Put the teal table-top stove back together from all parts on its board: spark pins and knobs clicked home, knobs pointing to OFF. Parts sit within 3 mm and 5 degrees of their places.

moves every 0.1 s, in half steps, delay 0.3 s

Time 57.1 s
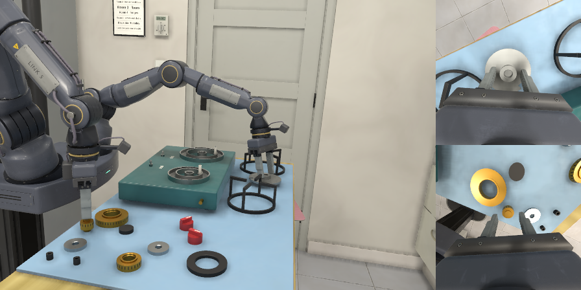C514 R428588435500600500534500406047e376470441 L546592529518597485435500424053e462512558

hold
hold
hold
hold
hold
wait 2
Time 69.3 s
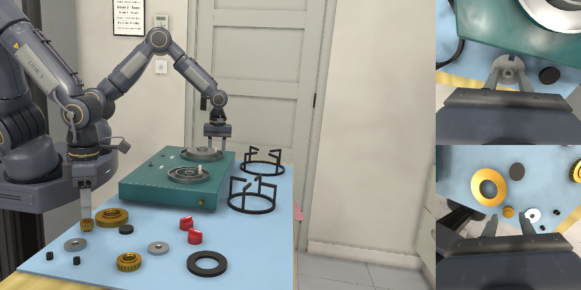C514 R428587435500600500534500406047e376470441 L503594590500600500400500500040e443484593

hold
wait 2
L499482498
L498462497500498500500
L495434486500492500500e470472489
L491412470500486500500e461464483
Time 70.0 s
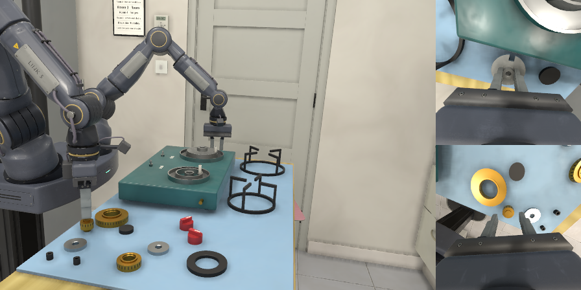C514 R428587435500600500534500406047e376470441 L503594590500600500400500500023e443484593

L487406443500476500500e457464477
L481414421500464500500e461470469
L478434406498456501500e471476462
L476452397498454501500
L475466395500452500500
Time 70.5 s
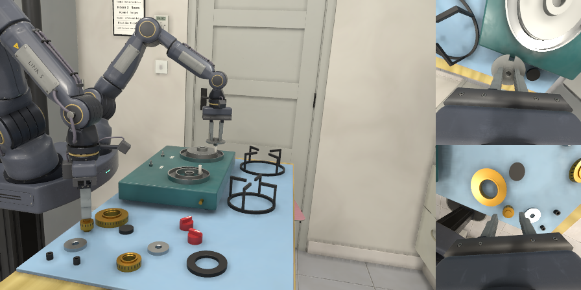C514 R428588435500600500534500406047e376470441 L501573580500600500401500485023e434476590

L474476391500450500500
L473486389500448500500
L475490388500448500500
L473496389498448501500
L474502391498448501500
